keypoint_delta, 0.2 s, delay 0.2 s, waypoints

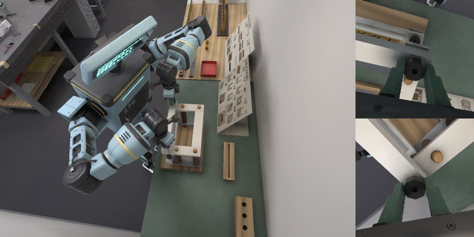R -135 789 348, 0 100 0, 80 0 -60, 31. L -102 788 596, 0 100 0, 10 0 99, 29. Base. Camera 1084, -8 85 52, 100 9 0

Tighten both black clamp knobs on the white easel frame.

R501500500524499482475499519 L499500500501500470501500528 B500500500
